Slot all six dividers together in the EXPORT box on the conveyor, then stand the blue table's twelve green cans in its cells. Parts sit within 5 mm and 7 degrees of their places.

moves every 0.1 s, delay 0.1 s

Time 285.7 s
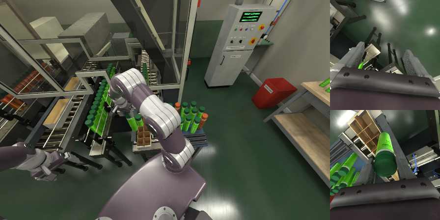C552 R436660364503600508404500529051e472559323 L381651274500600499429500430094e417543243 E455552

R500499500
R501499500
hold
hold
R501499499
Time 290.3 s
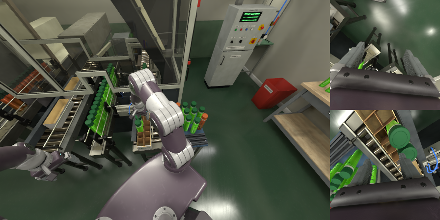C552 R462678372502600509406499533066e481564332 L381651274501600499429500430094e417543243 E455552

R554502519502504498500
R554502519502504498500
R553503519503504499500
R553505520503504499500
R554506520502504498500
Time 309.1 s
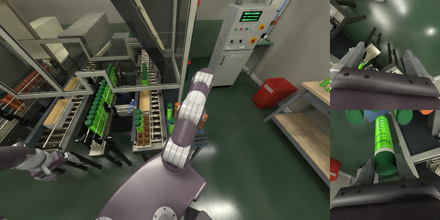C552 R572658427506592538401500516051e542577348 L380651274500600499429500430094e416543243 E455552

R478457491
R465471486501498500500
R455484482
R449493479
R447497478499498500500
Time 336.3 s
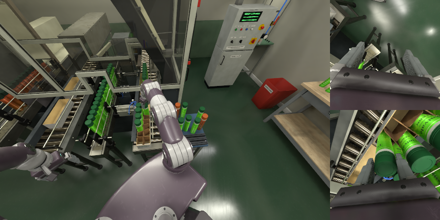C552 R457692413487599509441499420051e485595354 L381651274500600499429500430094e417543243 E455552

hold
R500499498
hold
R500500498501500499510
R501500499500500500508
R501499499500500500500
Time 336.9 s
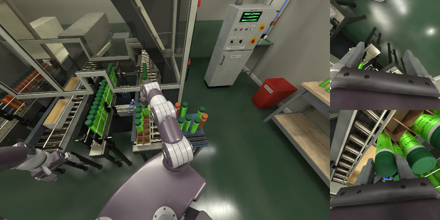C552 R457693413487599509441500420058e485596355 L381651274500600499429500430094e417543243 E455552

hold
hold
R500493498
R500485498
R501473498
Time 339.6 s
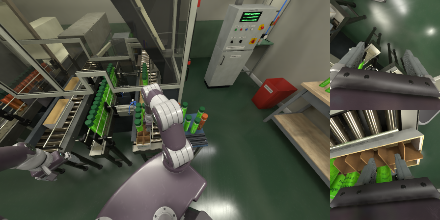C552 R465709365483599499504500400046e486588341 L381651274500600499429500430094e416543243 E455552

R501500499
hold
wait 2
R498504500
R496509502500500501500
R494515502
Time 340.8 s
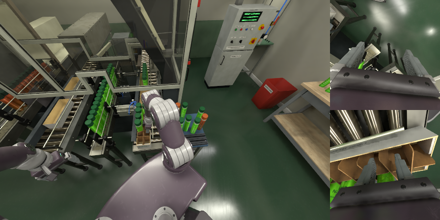C552 R462720366482598499503500400046e485598342 L381651274500600499429500430094e417543243 E455552

R500506498
R501501497500500500484
hold
R501499497501500500490
R500499496
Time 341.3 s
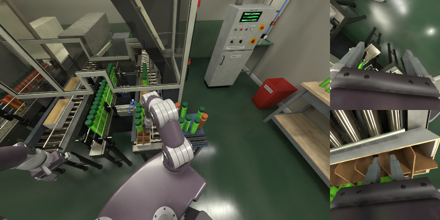C552 R462722366482598499503500400016e484601343 L381651274500600499429500430094e417543243 E455552

R500499496500500500491
R501499497
R501500497
hold
hold
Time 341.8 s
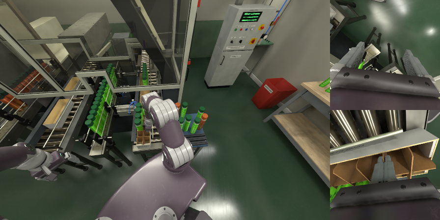C552 R462723365482598499503500400005e484601342 L381651274500600499429500430094e417543243 E455552

hold
R501499498500502500500
R501499498500504500500
R501499497500505500500
R500499497500505500500
R500499497500505500500
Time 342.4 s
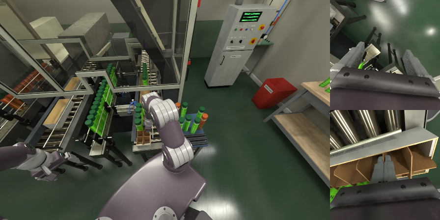C552 R462723364482598500499500400005e484601341 L381651274500600499429500430094e417543243 E455552

R501499497500504500500
hold
R501499498500501500500
R500499499
hold
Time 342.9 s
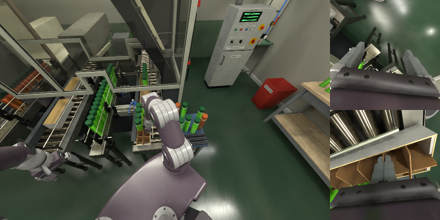C552 R462723364482598501493500400005e484601341 L381651274500600499429500430094e417543243 E455552

hold
R501499500500496500500
R501499501500493500500
R500499502500491500500
R500499502500492501500
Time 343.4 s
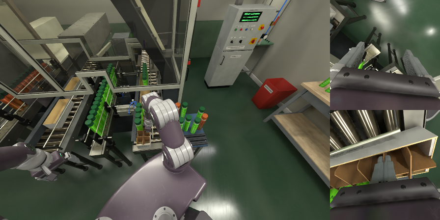C552 R462723364482598500499500400004e484601341 L381651274500600499429500430094e416543243 E455552

R500499501500495501500e499500505 Le499501501
R501499500500498500517
R501499499
hold
hold
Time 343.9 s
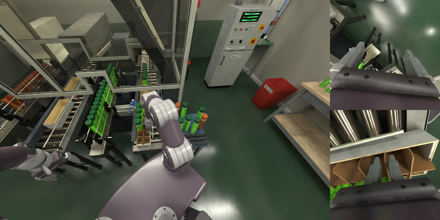C552 R462723365482598498506499400021e484601343 L381651274500600499429500430094e416543243 E455552

hold
hold
R501492499
R502484499501500500540
R504474501500501500540
R507469503500503500540
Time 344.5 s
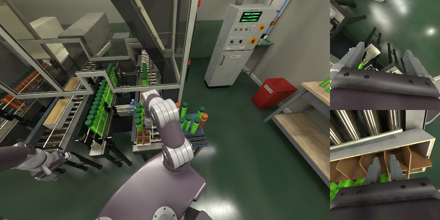C552 R463718365482598499506500400041e484598342 L381651274500600499429500430094e417543243 E455552

R512471506499509499500
R517478509497515497500
R519483512496518497500
R520484513497519497500
R521485513497519496500
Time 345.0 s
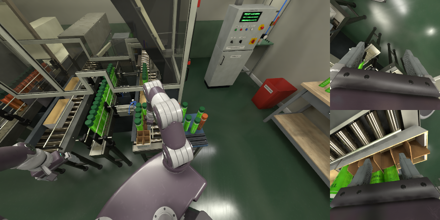C552 R470706370484599499484497401065e488586345 L381651274500600499429500430094e416543243 E455552

R521484513497519496500
R521484512497519497500
R521484512497519497500
R521485513497519496500
R521486513497519496500
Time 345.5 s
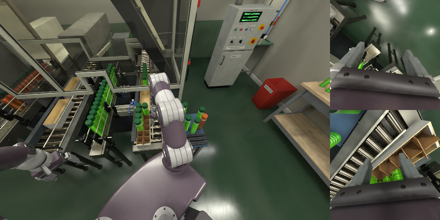C552 R481698377490599499451494413065e494578348 L381651274500600499429500430094e416543243 E455552

R521487513497519497500
R521488513497519497500
R521489513497519496500
R521490514498519496500
R522492515501519497500
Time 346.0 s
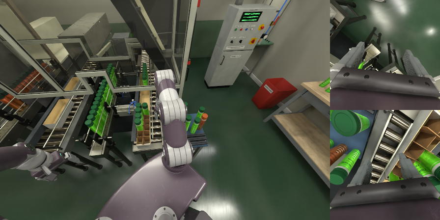C552 R492692385495600496424493436065e500575350 L381651274500600499429500430094e416543243 E455552

R522494515503518498500
R522495516505518498500
R522496516505519498500
R522497515505519498500
R523498515505518498500
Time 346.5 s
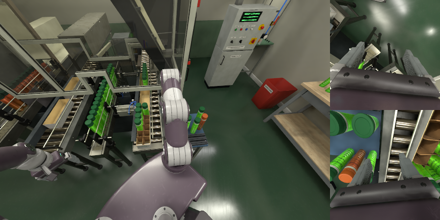C552 R503689393498600503406499465065e507575352 L381651274500600499429500430094e416543243 E455552

R523499516505518498500
R523500516505519498500
R524501515505519498500
R524500516505518498500
R524500516505518498500
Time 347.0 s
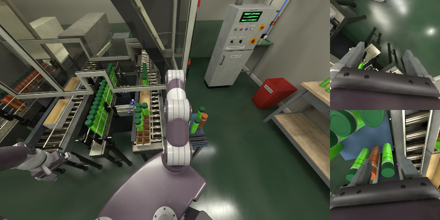C552 R516690402503599511400503499065e513577353 L381651274500600499429500430094e416543243 E455552

R523499516505519498500
R524499515505519498500
R524500515505518498500
R524500516505518498500
R524500515505519498500
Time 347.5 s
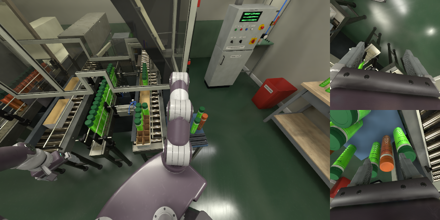C552 R528690411511598517406505533065e518581355 L381651274500600499429500430094e416543243 E455552

R524499515505519498500
R524499515505519498500
R523499515505518498500
R524500515505518498500
R524500515505519498500
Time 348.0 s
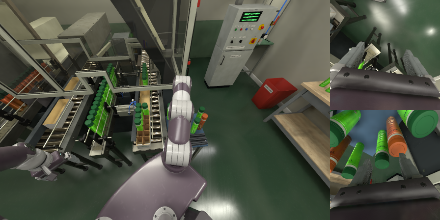C552 R541691419520596520422503563065e522587357 L381651274500600499429500430094e416543243 E455552

R523500514505518498500
R519499511504515498500
R513499507503510499500
R506499503502505499500
R502498500
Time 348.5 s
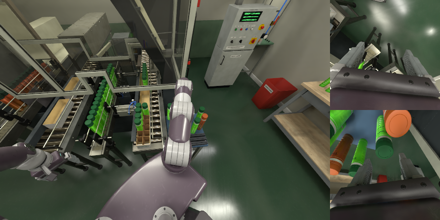C552 R551691426527594520441500581065e525595359 L380651274500600499429500430094e416543243 E455552

hold
hold
R500499499500500500500
hold
R500501499
R500504498
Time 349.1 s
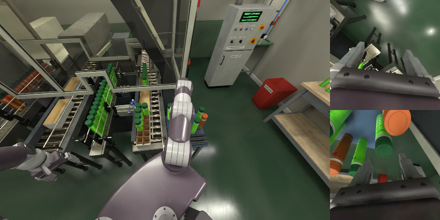C552 R551691426528594520442500581065e525596359 L380651274500600499429500430094e416543243 E455552

R500511498
R500518498
R500522499
R500524499
R499521498
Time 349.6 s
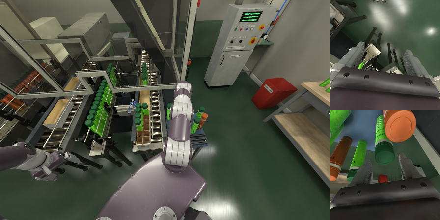C552 R551699426528594520442500581065e526602360 L380651274500600499429500430094e416543243 E455552

R499514498
R500507499
hold
R500499498
hold
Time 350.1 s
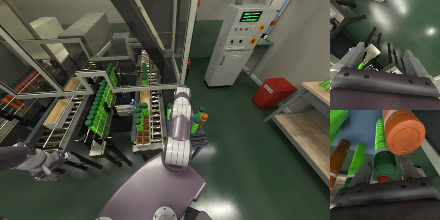C552 R551706426528594520442500581065e526609361 L380651274500600499429500430094e416543243 E455552

R500498498500500500460
R500498499500500500460
R500498499500500500460
R500499499500500500490
R500499498501500500490
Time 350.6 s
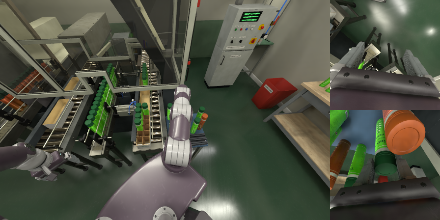C552 R551706426528594519442500581050e525609361 L380651274500600499429500430094e416543243 E455552

R500499498501500500490
hold
hold
hold
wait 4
R499498498
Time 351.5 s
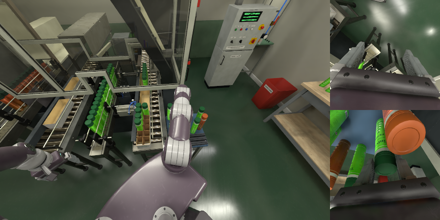C552 R551706426528594520442500581050e525609361 L380651274500600499429500430094e416543243 E455552

hold
hold
hold
R500492498
R500483498
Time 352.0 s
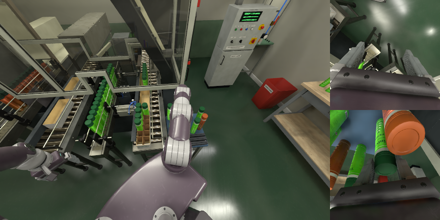C552 R551706426528594520442500581050e525608360 L380651274500600499429500430094e416543243 E455552

R500468499
R500455499
R500446499
R500443498
R500442499
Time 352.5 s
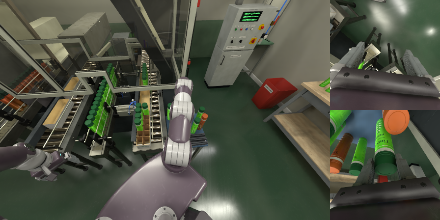C552 R551686426528594520442500581050e525594359 L380651274500600499429500430094e416543243 E455552

R500441500500499500500
R500441500500496500500
R500441499500494500500
R498443497500493500500
R494447493500493500500
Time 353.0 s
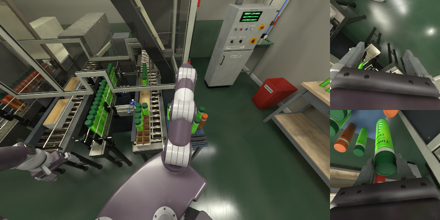C552 R550657426526594521437500578050e524574352 L380651274500600499429500430094e416543243 E455552

R485460483501493500500
R476474472501493499500
R468487462500494500500
R464494457499494500500
R462497455499494500500
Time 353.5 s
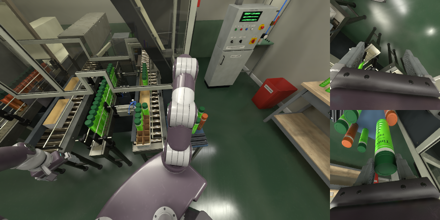C552 R539643414524594526428499569050e520557340 L380651274500600499429500430094e416543243 E455552

R462498456499493500500
R462498456499493500500
R463499456499494500500
R462499455499494501500
R462498455499493501500
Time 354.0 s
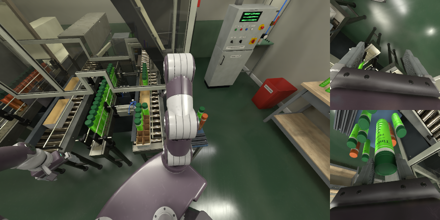C552 R520643392521594528420500560050e511545324 L381651274500600499429500430094e416543243 E455552

R462498456499493500500
R463499456499494500500
R463501456499494500500
R463503456499493500500
R464508457499493500500e491496482
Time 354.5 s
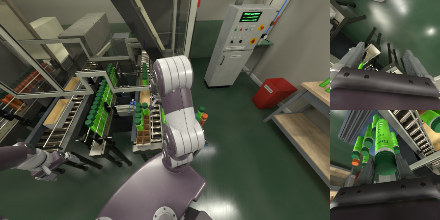C552 R500643370518594530414500550050e506540308 L381651274500600499429500430094e416543244 E455552

R464513458499493501500e488497491 Le499500501
R465517459499493501500e484500495
R466519459499494500500e482505495
R466519460499494500500e481507495
R466520460499493501500
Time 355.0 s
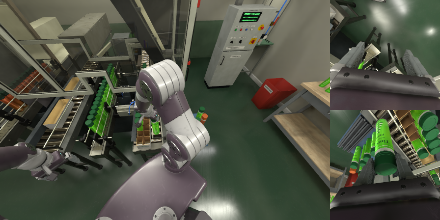C552 R481651350514594532408501540050e499540301 L380651274500600499429500430094e416543244 E455552

R468519462499493501500
R471516465499494501500
R478511474499496501500
R487507484500497500500
R494503493500499500500
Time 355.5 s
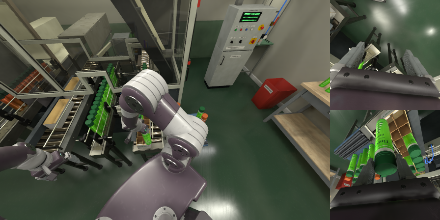C552 R466659334510594533405500530050e490545298 L381651274500600499429500430094e417543244 E455552

R499501497
hold
hold
hold
hold
hold
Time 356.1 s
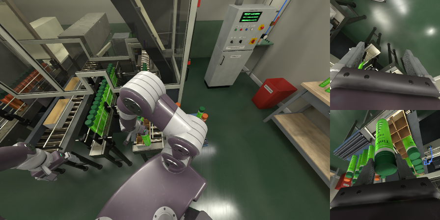C552 R465660333510594533405500530050e488546297 L381651274500600499429500430094e416543244 E455552

hold
hold
R496499504
R489499509
R478499517
R467499525500500501500
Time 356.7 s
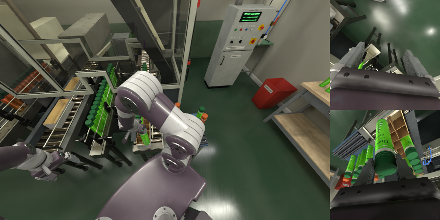C552 R461661335511594532405500530050e486546299 L380651274500600499429500430094e416543244 E455552

R459499530
R456499532
R458499531500499501500
R463500527
R475505519
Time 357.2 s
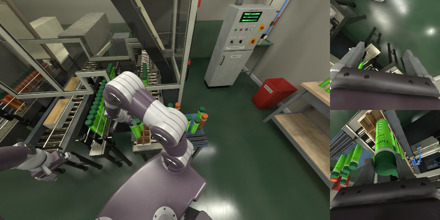C552 R441661351511595531405501530050e474553308 L381651274500600499429500430094e417543243 E455552

R489512511
R504514505
R515512502
R520506501
R522503501
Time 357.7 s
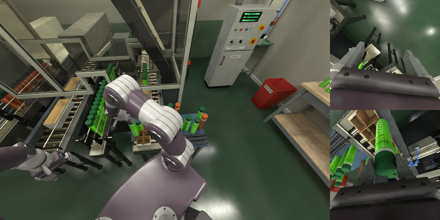C552 R439667356510594532404500530050e469558313 L381651274500600499429500430094e417543243 E455552

R519502500
R514503500
R508506500
R503509499500501500500
R501510499
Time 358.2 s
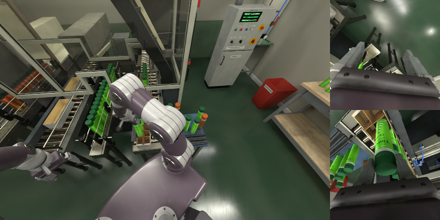C552 R446670357509594532405500530050e472558314 L381651274500600499429500430094e417543243 E455552

R501509499
hold
hold
R502499499
hold
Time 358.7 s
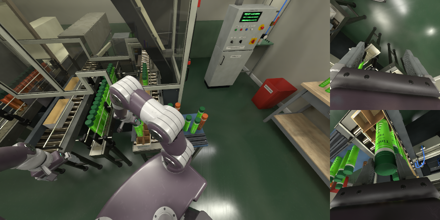C552 R446674357510594531405500530050e471561315 L381651274500600499429500430094e417543243 E455552

hold
R500503499500500499500
R500509499
R500517499
R499524499
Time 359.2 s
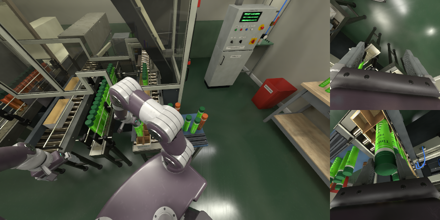C552 R446677357510594531405500530050e470563316 L381651274500600499429500430094e417543243 E455552

R499527499
R500526499
R501520499
R501513498
R501508498
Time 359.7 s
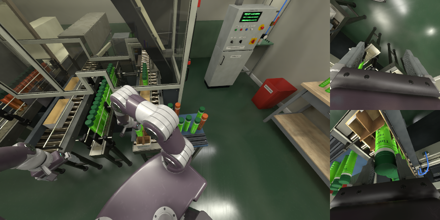C552 R445690357510594531405500530050e465573319 L381651274500600499429500430094e417543243 E455552

R501506499
R501503500
hold
hold
hold
R501499499
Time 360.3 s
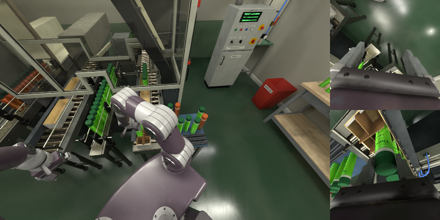C552 R445693357510594531405500530050e465576319 L381651274500600499429500430094e417543243 E455552

R501501499500500500510
R501501499500500500508
hold
hold
R501498499
